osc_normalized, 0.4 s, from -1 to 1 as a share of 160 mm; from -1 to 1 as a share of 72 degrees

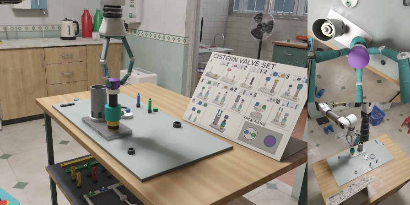R 279 -534 995, 0 0 -100, -25 -97 0, 41, tips 0 -26 198, 23 13 199, -23 15 199. Base. Camera -410 -1215 1240, 76 57 -31, 61 -80 3

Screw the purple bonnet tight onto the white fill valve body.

[0.002, -0.003, -0.003, -0.005, -0.002, -0.674, 0.70, 0.000, 0.000, 0.000, 0.000, 0.000, 0.000, 0.000, 0.000, 0.000, 0.000, 0.000, 0.000]
